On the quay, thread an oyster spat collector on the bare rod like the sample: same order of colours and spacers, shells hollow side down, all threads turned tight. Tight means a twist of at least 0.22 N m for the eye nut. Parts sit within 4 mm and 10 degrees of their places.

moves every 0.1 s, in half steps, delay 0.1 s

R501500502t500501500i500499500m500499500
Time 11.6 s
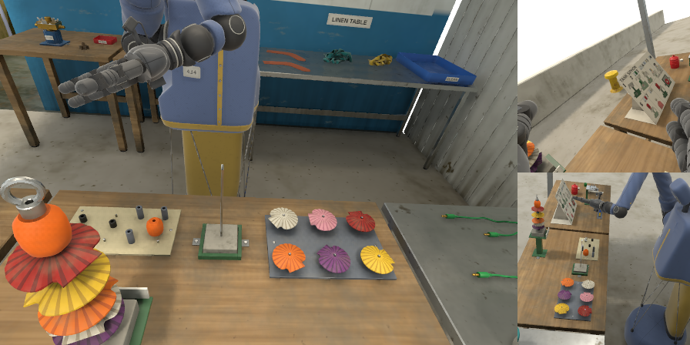C537 R425556376431521431441540570152t500408677i515590678m485590678e439450477

R501498502t500509500i500491500m500491500e507498506
R501496502t500512500i500488500m500488500e514496516
R501494502t500511500i500489500m500489500e514496518
Rt500509499i500490499m500490499
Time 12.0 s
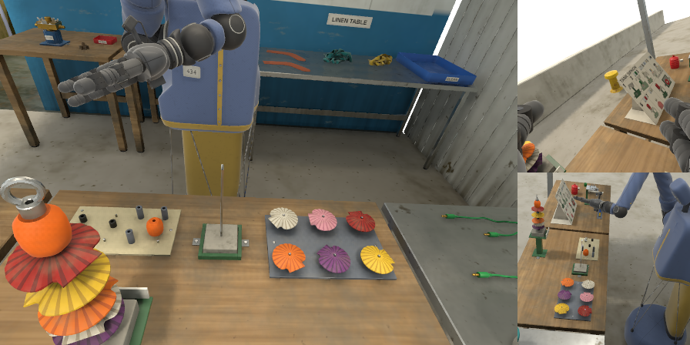C537 R425555376431521431441540570139t500418677i515580679m485580679e440449479

Rt500507499i500489499m500489499
Rt500506500i500489500m500489500
Rt500506500i500488500m500488500
Rt500507500i500488500m500488500
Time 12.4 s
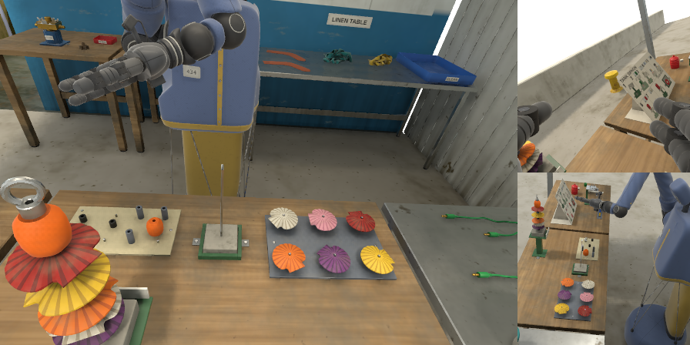C537 R425555376431521431441540570118t500427677i515567678m485567678e441449480

R501500504t500508500i500488500m500488500
R502500507t500508500i500488500m500488500
Rt500509500i500488500m500488500
Rt500509500i500488500m500488500
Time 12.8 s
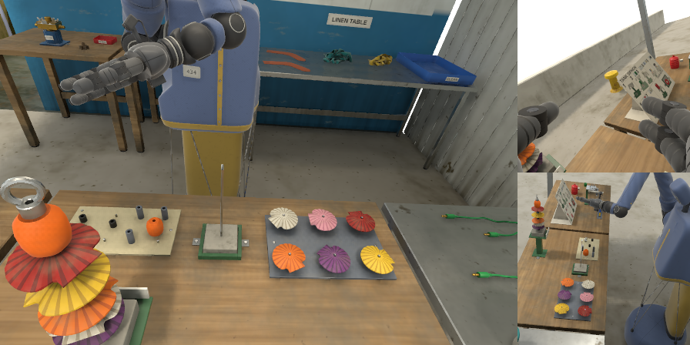C537 R425555376431521430441540570095t500436677i515553678m485553678e441449480

Rt500509500i500488500m500488500
Rt500509500i500488500m500488500
Rt500509500i500488500m500488500
Rt500511500i500488500m500488500
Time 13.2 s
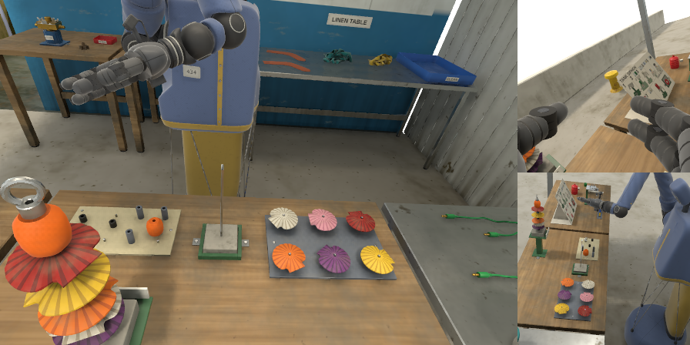C537 R425555376431521431441540570070t500447677i515539678m485539678e441449480

Rt500512500i500488500m500488500
Rt500512500i500495500m500495500
Rt500512500i500495500m500495500
Rt500512500
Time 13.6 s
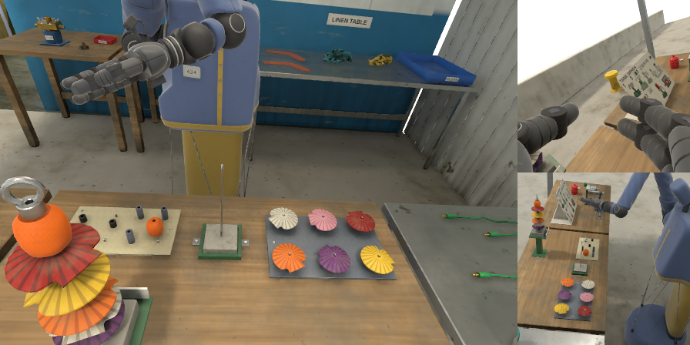C537 R425555376431521431441540570045t500460677i515528678m485528678e441449480

Rt500501500i500498500m500498500 B497504500
Rt500507498i500493498m500493498 B489513500
Rt500505500i500499500m500499500 B480524500
Rt500508498i500496499m500496499 B471533499
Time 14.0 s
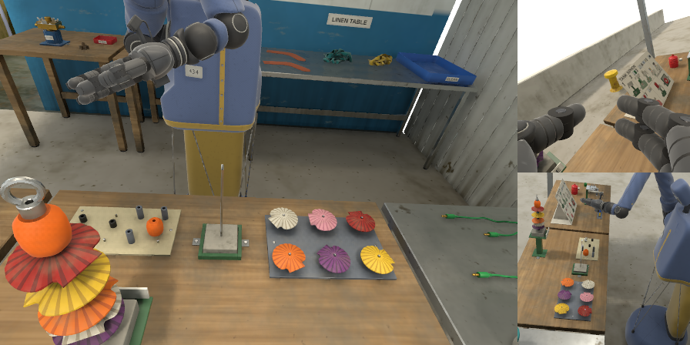C537 R428555379431521431441540570033t500468676i515523677m485523677e443449482

Rt500499501i500503501m500503501 B465540499
Rt500501501 B463544499
Rt500500501 B463544500
B465542500
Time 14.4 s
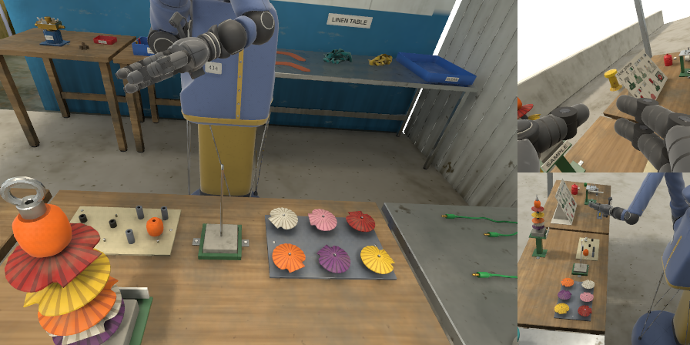C537 R445555395431521431441540570031t500472677i515525678m485525678e459449497

B470535500
B478526499
B487516500
hold
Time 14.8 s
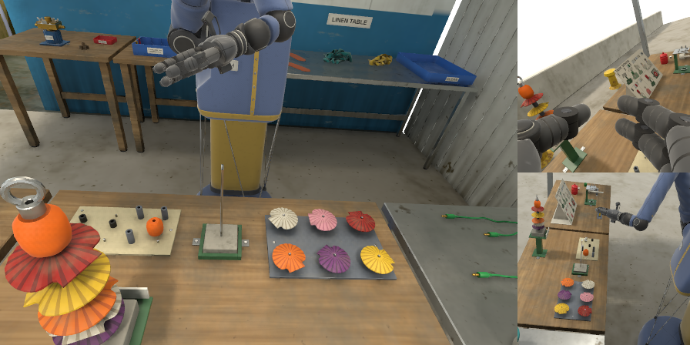C537 R459555407431521431442540570030t500473677i515525678m485525678e473449510

hold
hold
hold
hold
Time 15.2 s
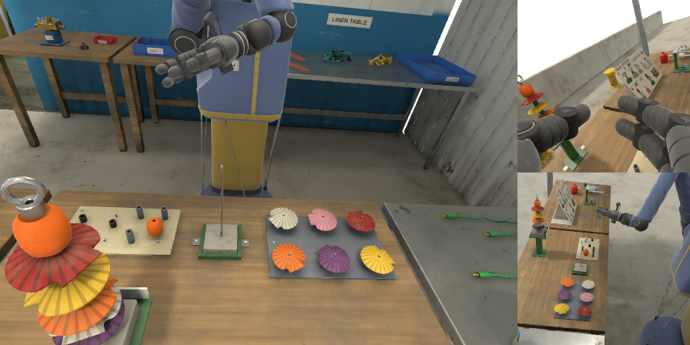C537 R459555407431521431442540570030t500473677i515525678m485525678e475449511

R495518503502498501500
R489540503503496503500
R483564502511486507500
R481578503520476511500e478512463
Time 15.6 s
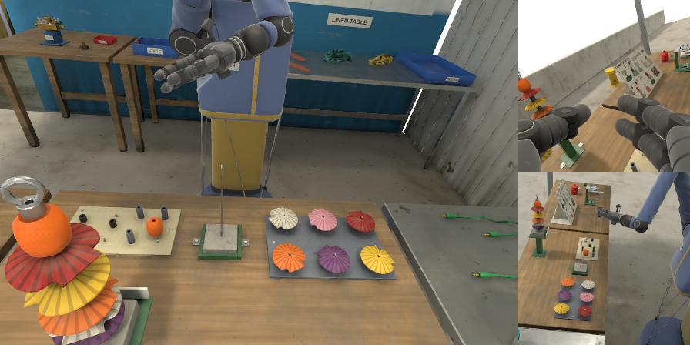C537 R458561408432521429439538570030t500473677i515525678m485525678e475450509

R474582506529468516500e460506465
R476578506532462519500e441502466
R478574505532460519500
R480574505532460519500
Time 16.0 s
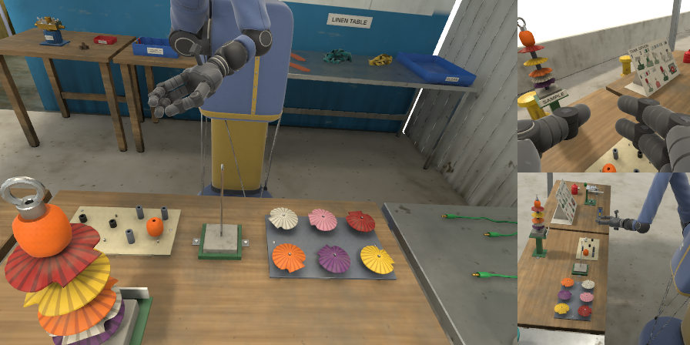C537 R453578408448529420420515558030t500473677i515525678m485525678e468452501

R481572503532460519500
R481572503532460519500
R481568503531462516500
R481564503529464516500e332526461
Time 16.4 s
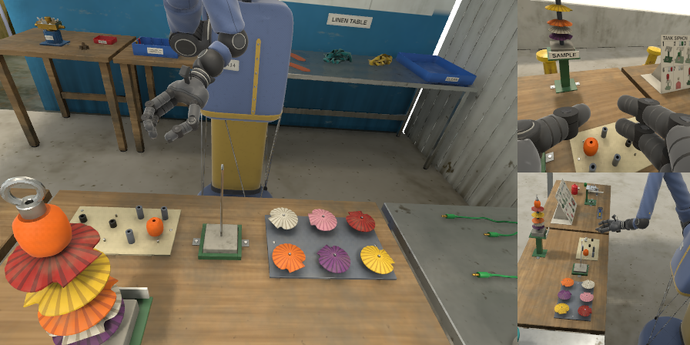C537 R449594408467543416406491532030t500473677i515525678m485525678e446454492

R483560502529466516500e325536465
R485560500529468516500e325546473
R487562501527466515500
R487564501529466514500
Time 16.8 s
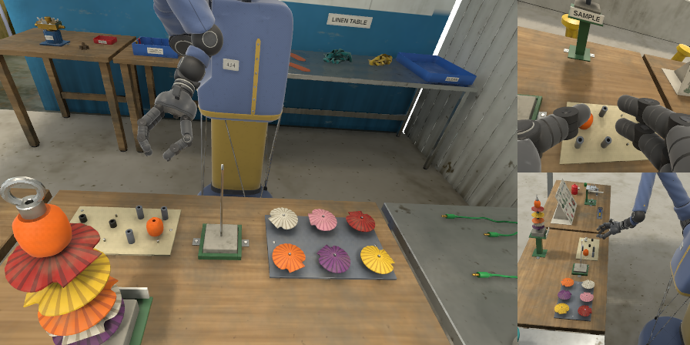C537 R445608408481557420403475506030t500473677i515525678m485525678e413461484

R483566502529466516500
R481574501526470513500e362582481
R481582503520476509500e383592472
R483570502511484505500e408588472
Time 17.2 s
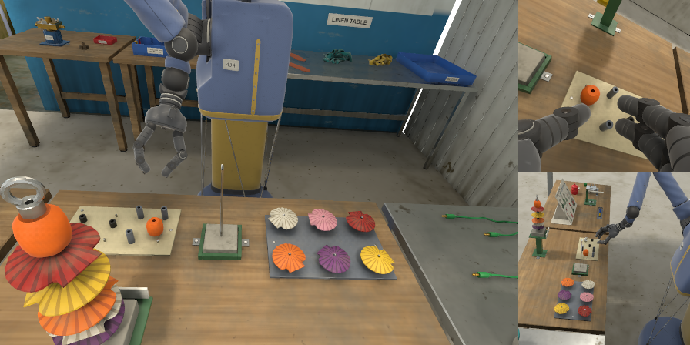C537 R441624408491570430408467478030t500473677i515525678m485525678e383475480

R489548503e434576475
R495526505e459550483
R499510502500500500500e483522494
Re494506500
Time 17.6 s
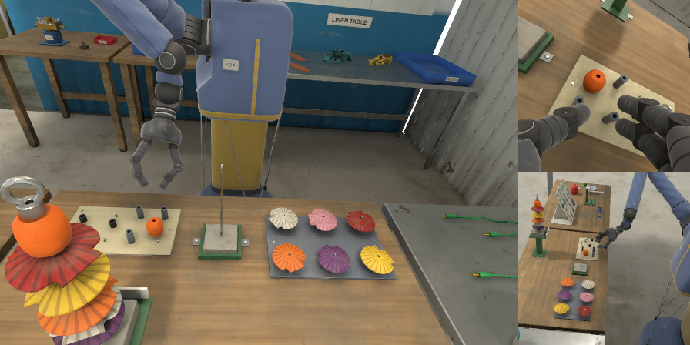C537 R438633408493572431410466473030t500473677i515525678m485525678e369490475

R503498503
R501500502
R495510495e472530495
R487520486e443564489
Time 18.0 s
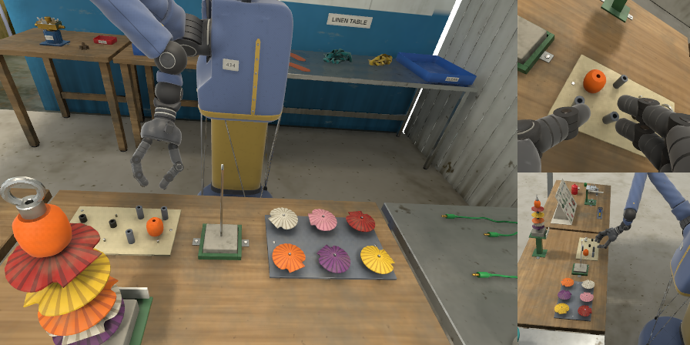C537 R439633408493572431410466473030t500473677i515525678m485525678e368491475

R477530476e422592490
R473538470e413610492
R472544472e414620496
R474544473e421620500
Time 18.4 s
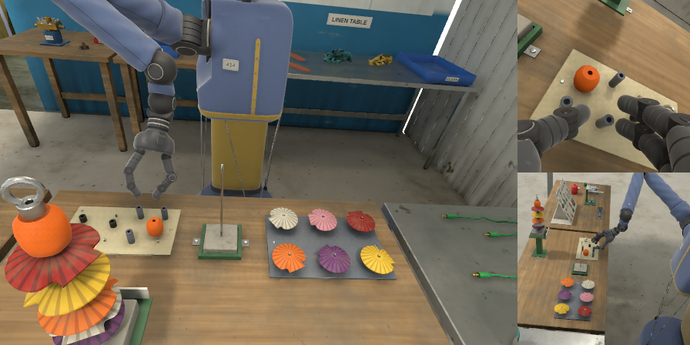C537 R433640402493573432410466473030t500473677i515525678m485525678e354508473

R484544483e440606501
R490540491e459586500
R499532498e473564499
R500522500e482548499
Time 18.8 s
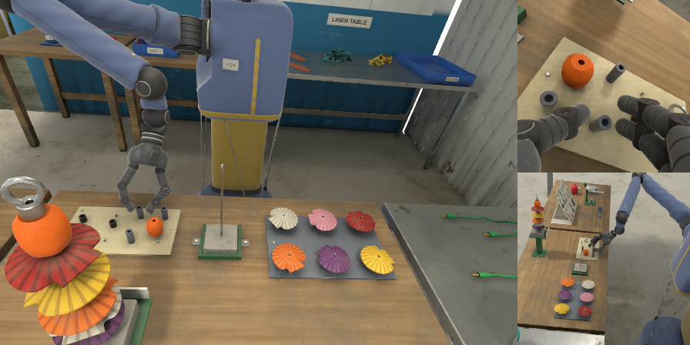C537 R429649399493573432410466473030t500473677i515525678m485525678e342530472

hold
R501502502
R503500503
hold
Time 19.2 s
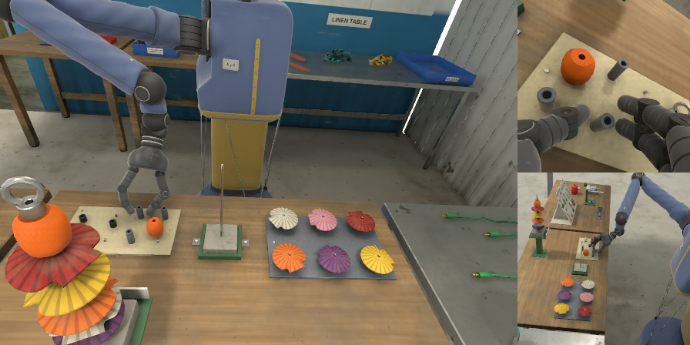C537 R429652399493573432410466473030t500473677i515525678m485525678e340536472

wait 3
R504498501
hold
R502500501
hold
hold
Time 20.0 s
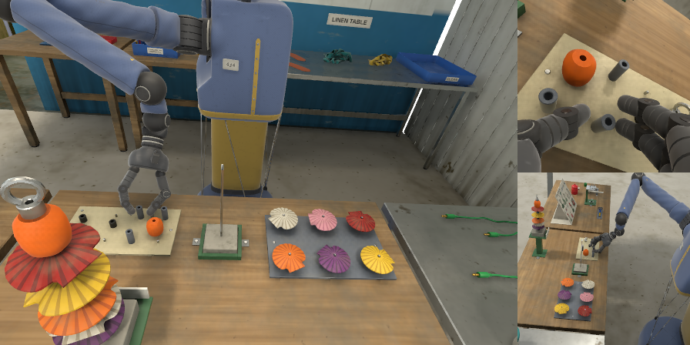C537 R430651398493573432410466473030t500473677i515525678m485525678e340536472

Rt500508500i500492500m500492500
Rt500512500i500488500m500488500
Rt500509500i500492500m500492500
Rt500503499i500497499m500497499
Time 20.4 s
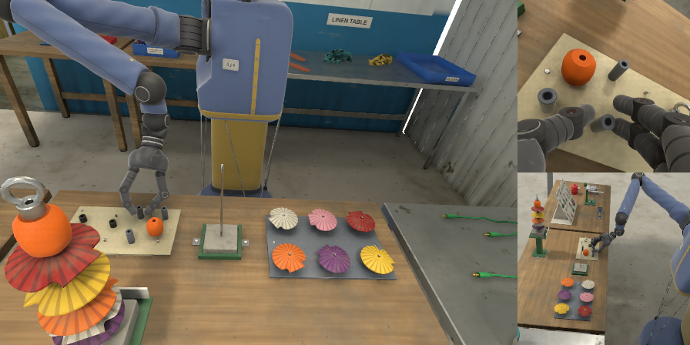C537 R429652398493573432410466473015t500481677i515518678m485518678e340536472

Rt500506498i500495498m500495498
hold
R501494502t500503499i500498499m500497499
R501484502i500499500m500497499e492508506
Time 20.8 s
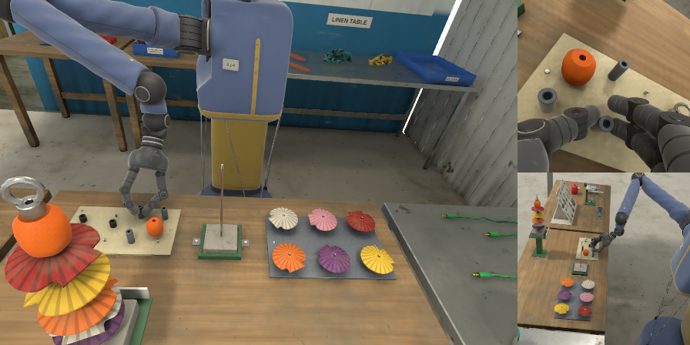C537 R429652398493573432410466473007t500485676i515513677m485516678e340536472

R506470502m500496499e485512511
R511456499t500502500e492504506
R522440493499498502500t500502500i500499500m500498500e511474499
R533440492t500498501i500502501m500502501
